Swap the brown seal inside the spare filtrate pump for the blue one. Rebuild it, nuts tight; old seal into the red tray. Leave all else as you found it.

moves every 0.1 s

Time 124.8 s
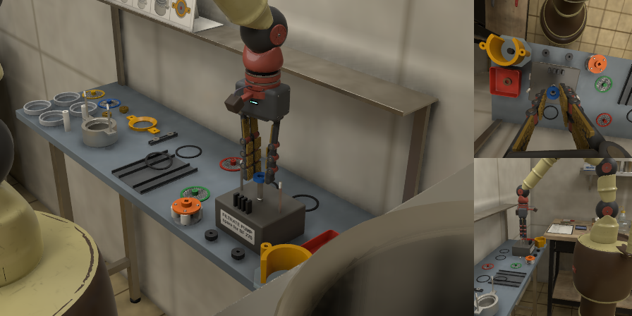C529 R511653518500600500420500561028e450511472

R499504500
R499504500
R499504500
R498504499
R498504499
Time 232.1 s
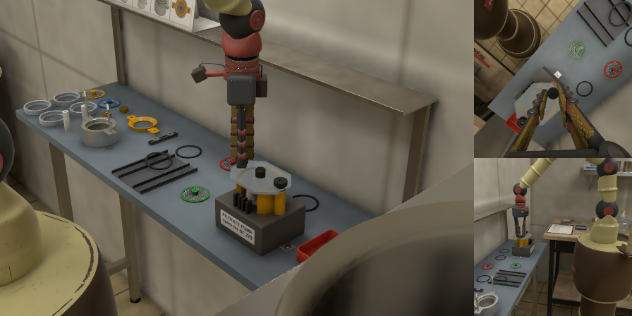C529 R502650528500600500515500599024e444510475

R498499499500565500500
R498499499500565500500
R498499499500565500500
R499499499500565500500
R499499499501565500500
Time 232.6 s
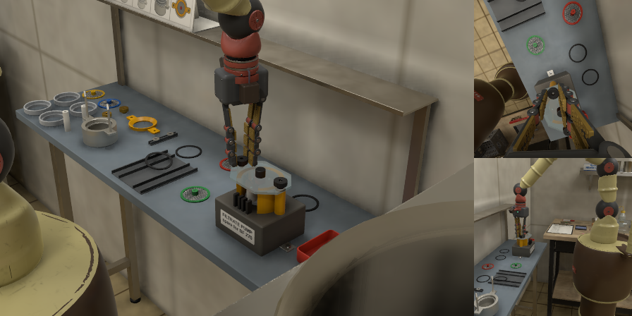C529 R501650528500600500596500529024e444510475

R499499499501565500500
R499499499500564500500
R499499499500549500500
R499499499500525500500
hold
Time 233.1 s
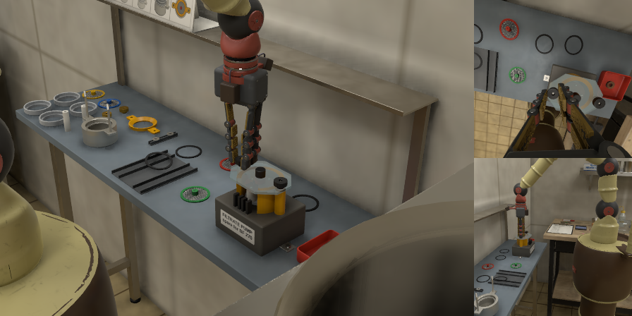C529 R501650528500600500583500444024e444510475

hold
R499499499500500500510
R499499499500500500508
hold
hold
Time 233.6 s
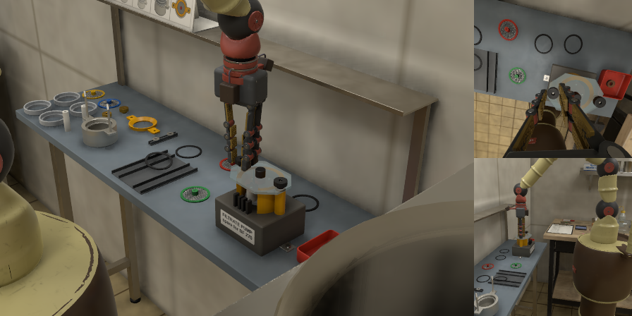C529 R501650528500600500582500443032e444510475

hold
R500498500500484500500
R500498499500460500500
R499498499500442500500
R499498499500436500500
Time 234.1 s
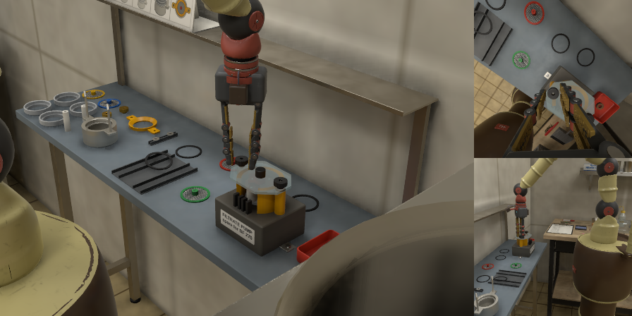C529 R501650528500600500600500496032e444510475

R499498499500435500500
R500499499500435500500
R500499499500436500500
R500499499500436500500
R500498499500435500500
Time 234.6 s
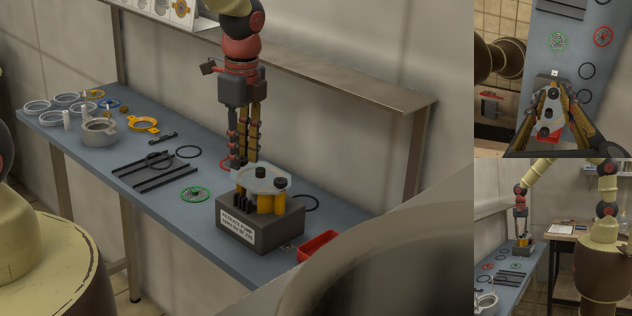C529 R501650528500600500547500588032e444510475

R500498499500435500500
R499498500500435499500
R499498500500435499500
R499498500500435500500
R500499499500436500500
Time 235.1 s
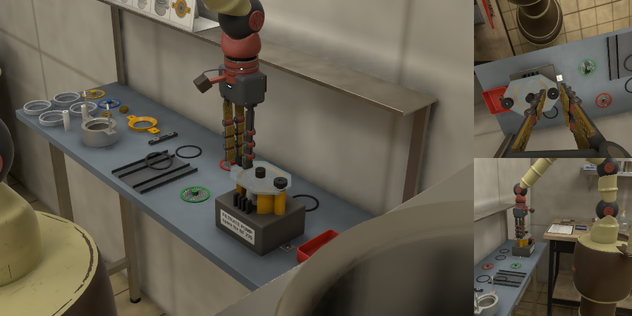C529 R501650528500600500440500580032e444510475

R500499499500436500500
R499499499500435500500
R499498500500435500500
R499498500500435499500
R499498500500435499500
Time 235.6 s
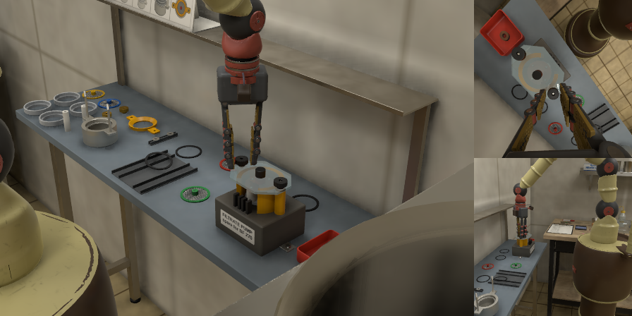C529 R502650528500600500402500481032e444510475

R499498499500435499500
R499499499500436500500
R499499499500436500500
R499499499500435500500
R499498499500435499500
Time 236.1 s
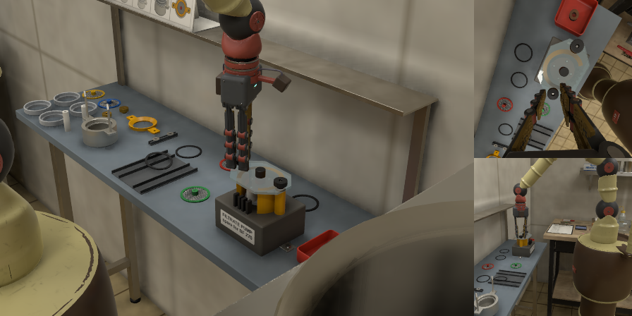C529 R501650528500600500464500407032e444510475

R499498499500435499500
R498498499500436500500
R498498499500451500500
R499498499500475500500
hold
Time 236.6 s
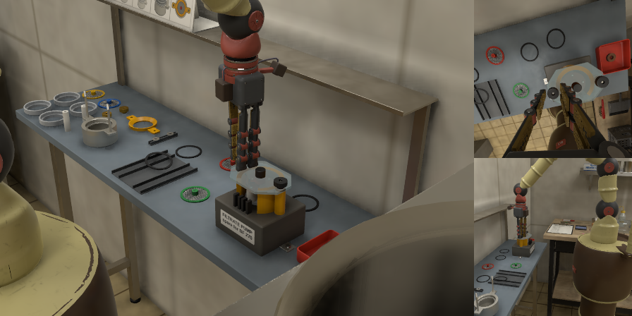C529 R501650528500600500550500414032e444510475

hold
R500499499500500500489
hold
hold
R499498500
hold
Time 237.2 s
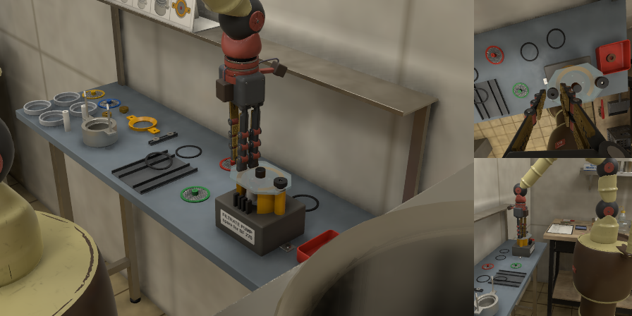C529 R501650528500600500550500414031e444510475

hold
hold
hold
hold
R499499499500516500496
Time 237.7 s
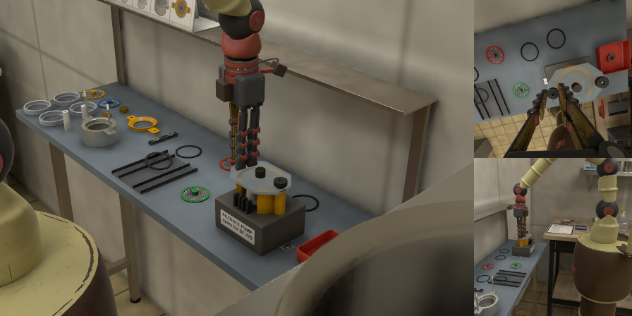C529 R501650528500600500549500413024e444510475

R499499499500540500500
R499499499500558500500
R499499499500564500500
R500499499500565500500
R500499499500565500500
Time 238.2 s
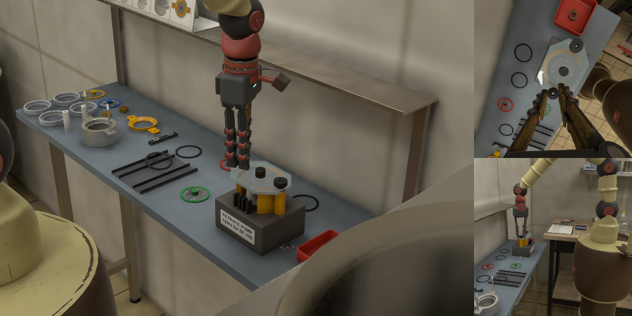C529 R501650528500600500453500412024e444510475

R500499499500565500500
R500499499500565500500
R500499499500565500500
R500499499500564500500
R500499498500564500500
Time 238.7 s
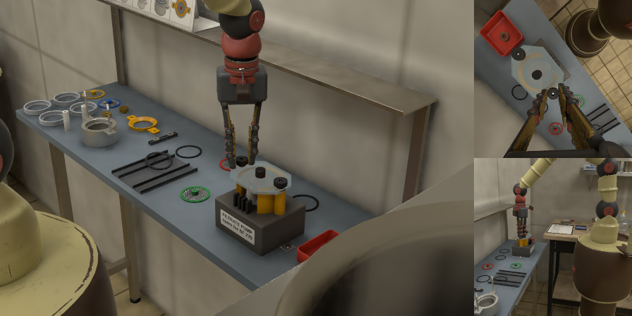C529 R501650528500600500400500493024e444510475

R500499498501565500500
R499499498501565500500
R499499498500565500500
R499499498500565500500
R499499498500565500500
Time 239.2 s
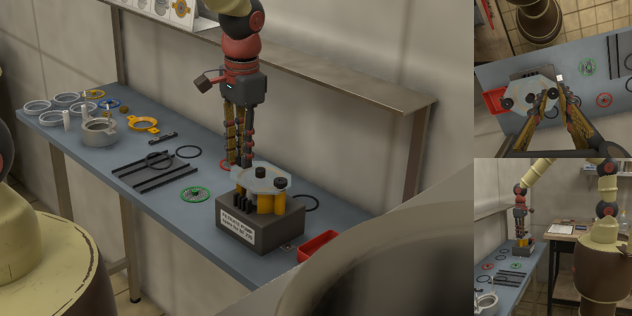C529 R502650528500600500461500592024e444510475

R499499498500565500500
R499499498500565500500
R499499498500565500500
R499499498501565500500
R498499498501565500500
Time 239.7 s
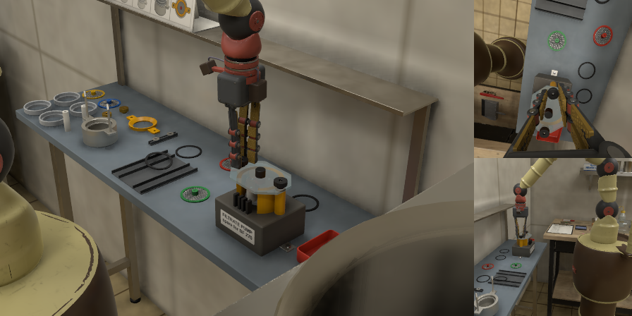C529 R501650528500600500566500575024e444510475

R498499499501565500500
R498499499500564500500
R499499499500564500500
R499499499500565500500
R499499499500565500500
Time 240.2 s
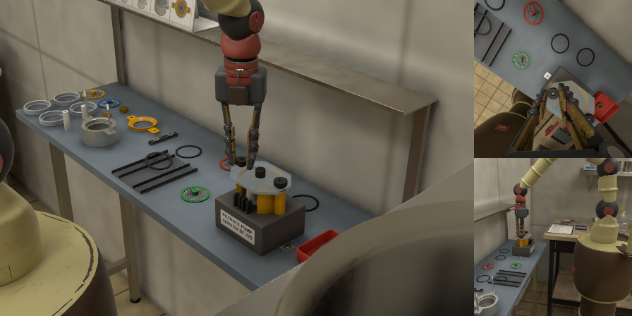C529 R501650528500600500596500473024e444510475

R499499499500549500500
R499499499500525500500
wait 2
R499499499500500500510
R499499499500500500507
hold
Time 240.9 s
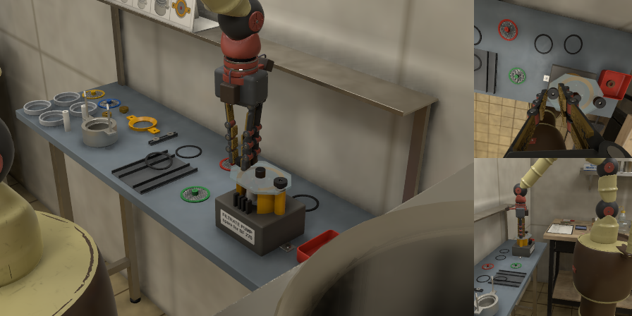C529 R501650528500600500582500443024e444510475

hold
hold
hold
hold
R499498499500485500500
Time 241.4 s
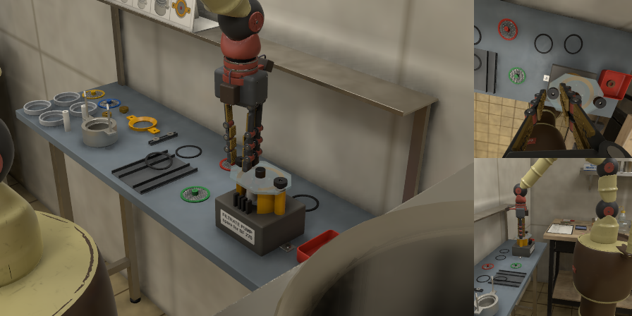C529 R501651528500600500583500444031e444510475

R499498499500460500500
R499498499500442500500
R500498499500436500500
R500498499500435500500
R500498499500435500500
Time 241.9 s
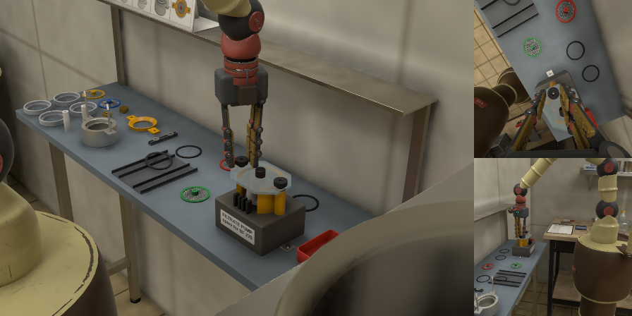C529 R501650528500600500592500540031e444510475

R499499499500435500500
R499499499500435500500
R500499499500435500500
R500498500500436500500
R500498500500436500500
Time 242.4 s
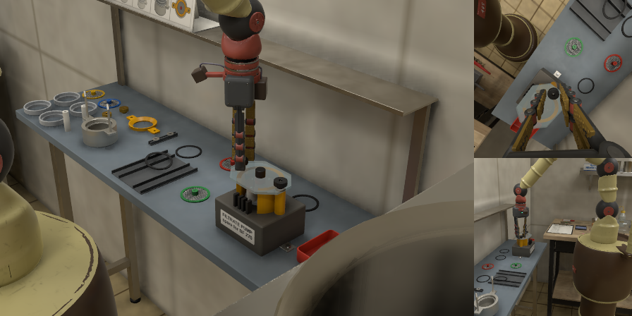C529 R501650528500600500504500600031e444510475

R499498500500435500500
R499498499500435500500
R499498499500435500500
R500498499500435499500
R500499500500435499500
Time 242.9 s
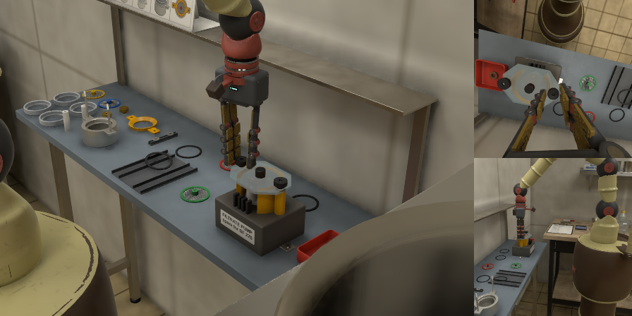C529 R502650528500600500411500546031e444510475

R499499500500436500500
R499499500500436500500
R499498499500435500500
R499498499500435499500
R499498499500435499500
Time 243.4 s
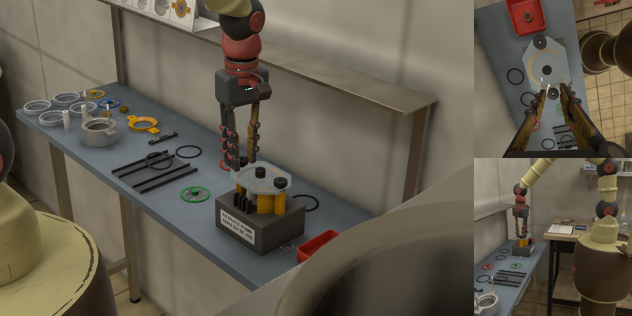C529 R501650528500600500420500440031e444510475

R499499500500435500500
R499499499500435500500
R499499499500436500500
R499498499500436499500
R498498499500436500500
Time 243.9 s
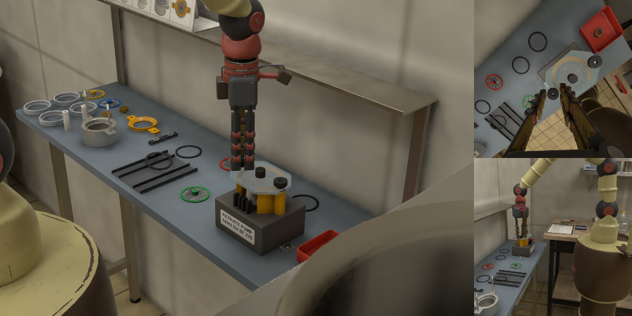C529 R501650528500600500519500402031e444510475

R499498499500451500500
R499498499500475500500
hold
R499498499500499500500
hold
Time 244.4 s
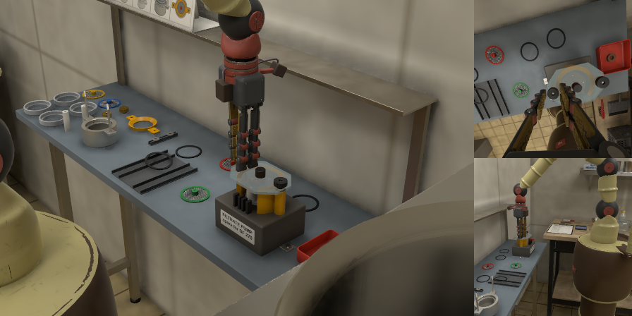C529 R501650528500600500550500414031e444510475

hold
R499499500500501500483
hold
hold
hold
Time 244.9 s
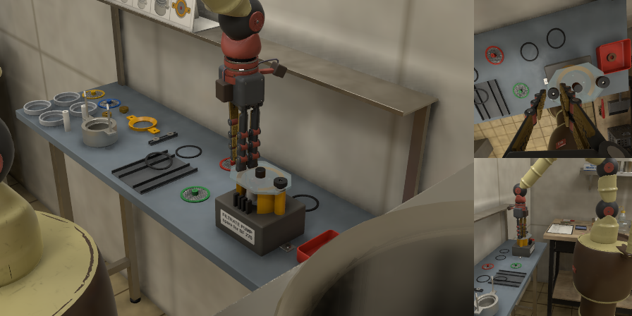C529 R501650529500600500550500413031e444510475

hold
hold
hold
hold
R499498499
